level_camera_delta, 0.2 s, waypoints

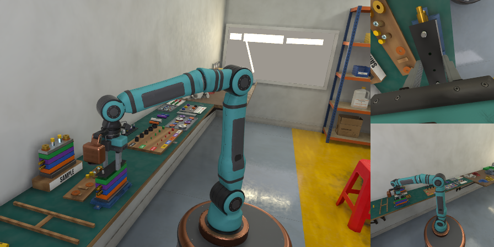R -246 516 973, 0 100 0, 95 0 -31, 43. Base. Camera 1442, 2 32 95, 100 -6 0

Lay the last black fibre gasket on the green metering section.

R500506500500500500495 B500500500
